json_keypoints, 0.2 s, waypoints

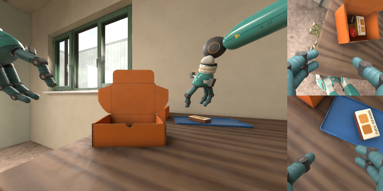R 634 -246 123, 45 4 -89, 26 -96 9, 73, tips 0 -45 145, 12 45 147, -12 44 146. L 439 281 177, 30 -50 -82, -15 -87 47, 60, tips 0 40 145, 12 -38 147, -12 -38 146. Base. Head 0 0. Camera 183 0 160, 100 0 0, 0 -100 0
{"right": {"points": [579.9, -250.0, 230.3, 622.3, -201.1, 119.1, 646.1, -290.2, 127.6], "thumb": [0.0, -45.4, 145.4], "index": [11.5, 44.6, 146.8], "middle": [-11.5, 44.1, 146.4]}, "left": {"points": [403.4, 340.9, 274.8, 432.7, 246.4, 195.9, 445.0, 315.9, 157.9], "thumb": [0.0, 39.5, 145.1], "index": [11.5, -37.8, 146.5], "middle": [-11.5, -37.7, 146.3]}, "base": [0.0, 0.0, 0.000], "head": [0.002, -0.001]}

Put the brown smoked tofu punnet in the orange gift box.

{"right": {"points": [627.9, -275.3, 230.5, 663.7, -223.4, 118.3, 694.1, -311.2, 126.1], "thumb": [0.0, -45.7, 145.4], "index": [11.5, 45.0, 146.8], "middle": [-11.5, 44.4, 146.4]}, "left": {"points": [403.8, 341.0, 274.3, 433.0, 246.1, 195.7, 445.4, 316.3, 157.3], "thumb": [0.0, 39.6, 145.0], "index": [11.5, -38.1, 146.6], "middle": [-11.5, -38.4, 146.0]}, "base": [0.0, -0.1, 0.000]}
